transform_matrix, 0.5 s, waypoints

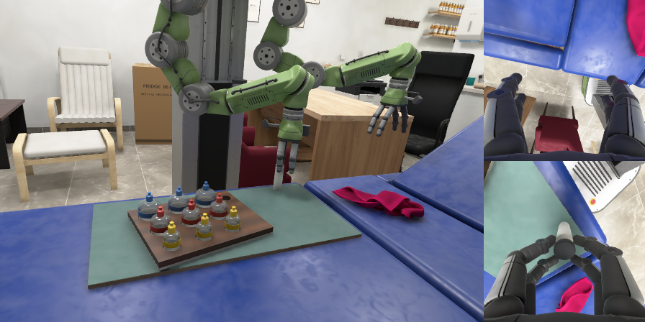R 345 33 797, 0 0 -100, -69 72 0, 23, tips 19 -19 147, 18 20 147, -18 18 146, -18 -18 146. L 376 469 886, 0 0 -100, 0 -100 0, 126, tips 18 74 147, 18 -74 147, -18 -74 147, -18 74 147. Base. Camera 1024 -590 1134, -78 53 -34, 53 84 7
right matrix: -0.721 -0.692 0.004 0.345 -0.692 0.721 -0.001 0.033 -0.003 -0.004 -1.000 0.797; gripper: 0.023; thumb: 0.019 -0.019 0.147; index: 0.018 0.020 0.147; middle: -0.018 0.018 0.146; ring: -0.018 -0.018 0.146
left matrix: 1.000 -0.001 -0.001 0.376 -0.001 -1.000 0.000 0.469 -0.001 0.000 -1.000 0.886; gripper: 0.126; thumb: 0.018 0.074 0.147; index: 0.018 -0.074 0.147; middle: -0.018 -0.074 0.147; ring: -0.018 0.074 0.147
base: 0.000 0.000 0.000

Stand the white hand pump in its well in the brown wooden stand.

right gripper: 0.025; thumb: 0.018 -0.020 0.147; index: 0.018 0.020 0.146; middle: -0.018 0.009 0.147; ring: -0.018 -0.009 0.146
left matrix: 1.000 -0.001 -0.002 0.376 -0.001 -1.000 -0.001 0.469 -0.002 0.001 -1.000 0.886
